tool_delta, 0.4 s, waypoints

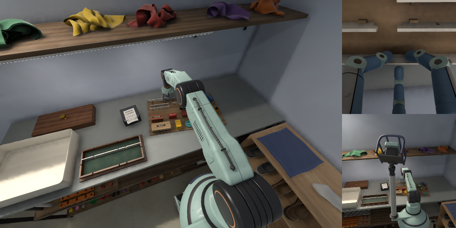R -29 729 720, -3 99 16, -94 -8 34, 24, tips 0 -20 146, 18 10 146, -17 10 147. Base. Head -18 53. Camera 765, 0 80 60, 100 0 0

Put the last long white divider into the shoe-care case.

R500500503500500500494t500504500i496498500m504498500
